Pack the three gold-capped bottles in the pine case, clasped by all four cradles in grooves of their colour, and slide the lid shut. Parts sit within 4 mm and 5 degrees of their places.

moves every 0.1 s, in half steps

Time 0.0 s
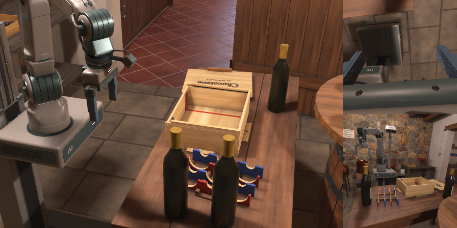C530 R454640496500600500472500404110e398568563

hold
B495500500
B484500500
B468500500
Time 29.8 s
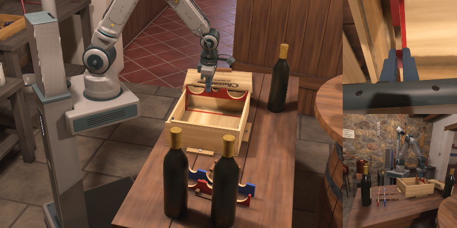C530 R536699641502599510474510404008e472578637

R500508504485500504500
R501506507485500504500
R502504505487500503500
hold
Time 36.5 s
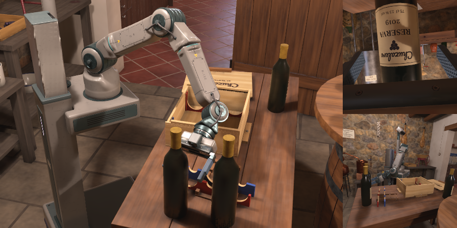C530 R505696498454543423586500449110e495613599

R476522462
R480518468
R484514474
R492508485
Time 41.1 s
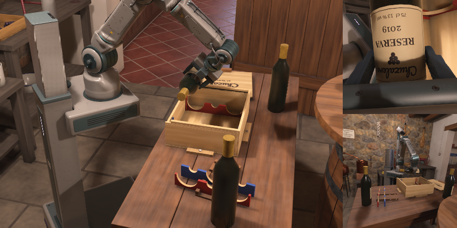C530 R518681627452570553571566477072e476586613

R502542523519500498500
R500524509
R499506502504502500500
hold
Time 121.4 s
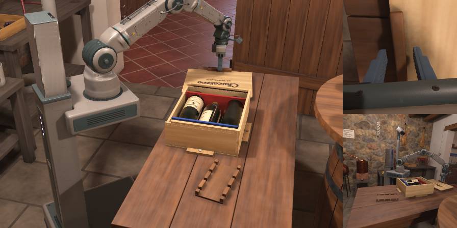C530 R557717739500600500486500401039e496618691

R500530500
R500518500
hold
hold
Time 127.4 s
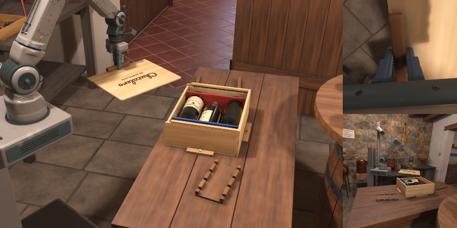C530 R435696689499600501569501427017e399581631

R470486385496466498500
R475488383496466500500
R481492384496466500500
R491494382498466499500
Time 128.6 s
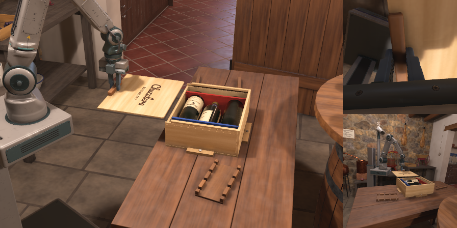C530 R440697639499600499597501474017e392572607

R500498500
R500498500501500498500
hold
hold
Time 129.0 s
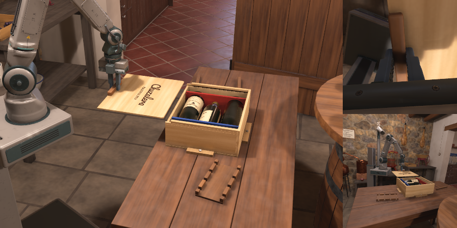C530 R439697639499600500597501474017e392572607

hold
hold
R503498499
R505502498
R507506499500500496500
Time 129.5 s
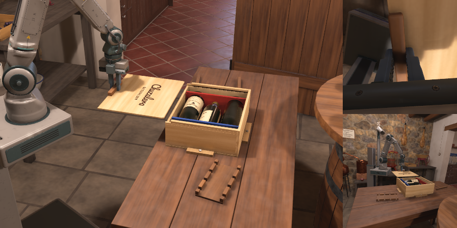C530 R440697639499600500597501474017e392572607

R507508499
R507506499
R510506498
R510508498
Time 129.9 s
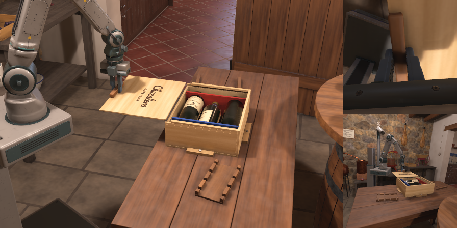C530 R442699639500600500597500474017e394573607

R510508498
R510506498
R510504498
R511504496
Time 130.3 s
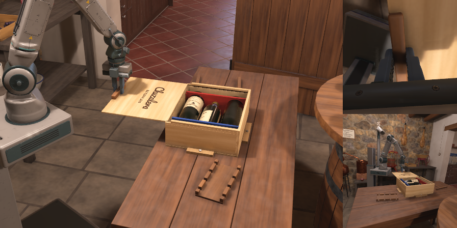C530 R443701639500600500597500474017e397574608

R511502496
R511502496500500500500
R513500497
R513500497
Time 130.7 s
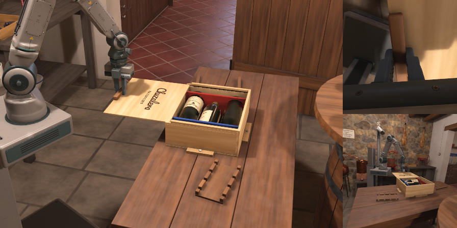C530 R446701638500600500597500474017e398574608

R513500497
R513500497
R513498497e512506490
R513498497e512506490
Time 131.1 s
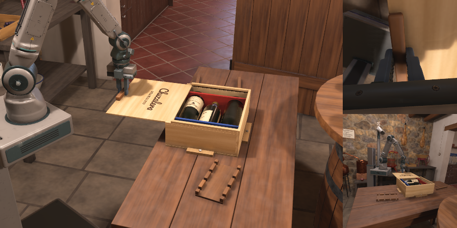C530 R448701637500600500597500474017e400575607

R511498496e510504494
R505498498500500500500e504502500
Re502502501
hold
hold
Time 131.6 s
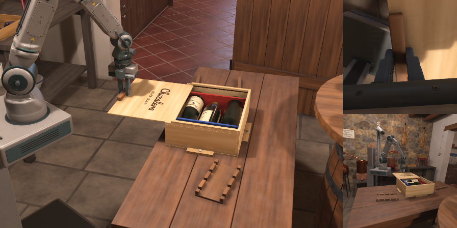C530 R449701637499600500597500474017e401575606

R523500494
R548500488
R571500482
R579498481499500497500
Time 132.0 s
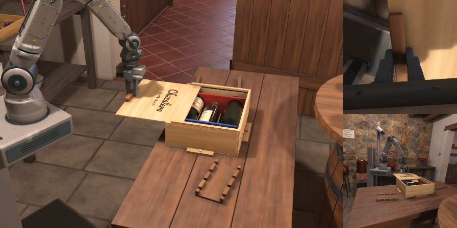C530 R459701634499600500597501474017e406578605

R579498479
R582498478
R582498478
R583498481
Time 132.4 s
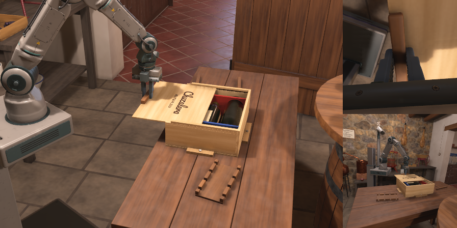C530 R475701630499600499597501474017e415583604

R581498480
R581500480
R582500478
R579498479
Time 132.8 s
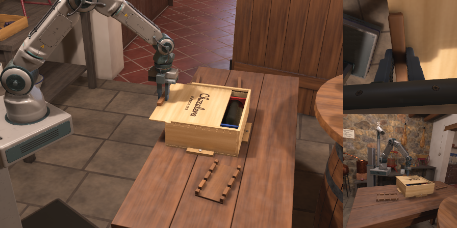C530 R489701626499600499597500474018e424590602

R576498482
R569498483500500496500
R548500488
R530498493
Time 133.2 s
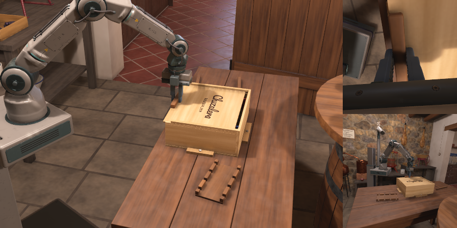C530 R503702622500600499597500474017e431597601

R520498496
R517498497
R512498499
R504498500
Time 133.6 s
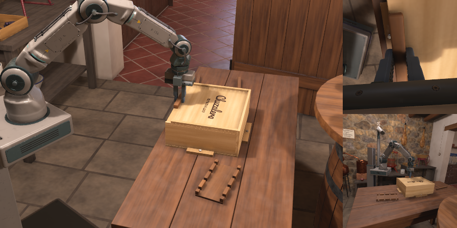C530 R506702622500600499597500474017e433598601

hold
hold
R500498500
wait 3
R500500500500500500517
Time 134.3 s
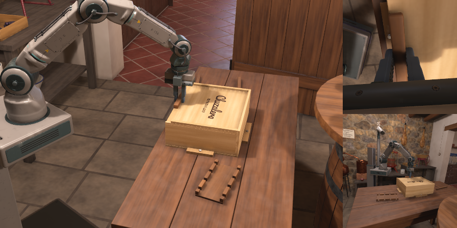C530 R506702622500600499597500474017e433598601

hold
hold
hold
R500492500
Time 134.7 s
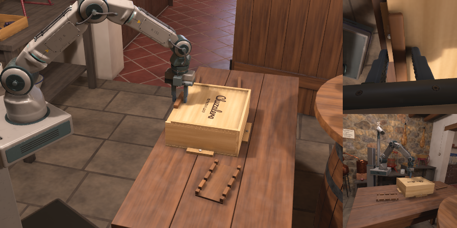C530 R506702622500600499597500474034e433598601

R502476501
R502454501500500500505
R495432502
R483420503500500500507
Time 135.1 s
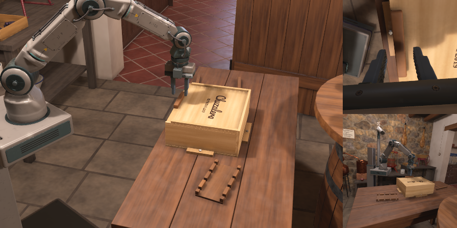C530 R506691622500600499596500474046e430595600

R470414507
R459416511500498500509
R456420512
R459432511500500500505
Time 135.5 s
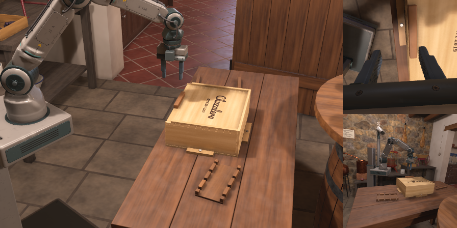C530 R498675624501600499597499475060e420586600

R470450507
R481468506
R492486503
hold
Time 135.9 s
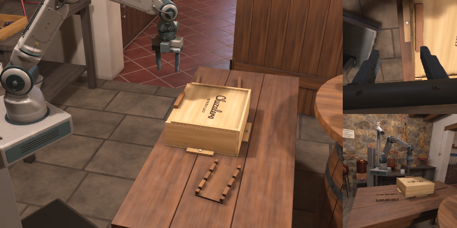C530 R494669625501600499597499474060e414582600

hold
R500500500
hold
hold
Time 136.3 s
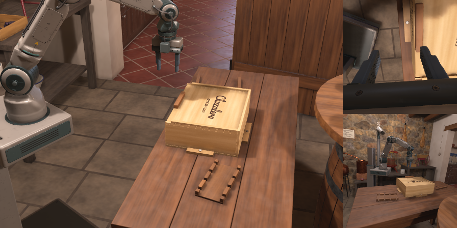C530 R494669625501600499597499474060e414582600

hold
hold
hold
hold
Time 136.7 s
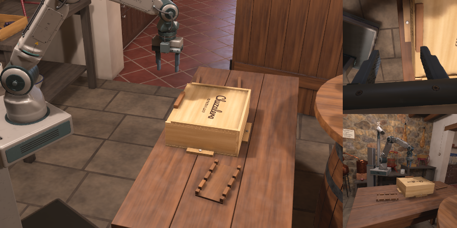C530 R494669625501600499597499474060e414582600

done
